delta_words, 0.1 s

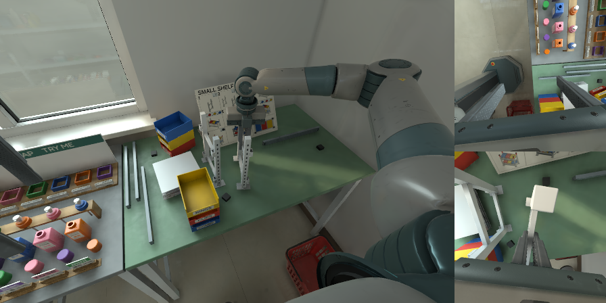R 63 520 555, 0 100 0, 100 0 6, 12. L -340 295 161, 0 100 0, -43 0 90, 128. Base. Head -26 45. Camera 703, 0 71 71, 100 0 0

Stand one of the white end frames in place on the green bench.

R up 9 tipaway 0 close 11 L right 0
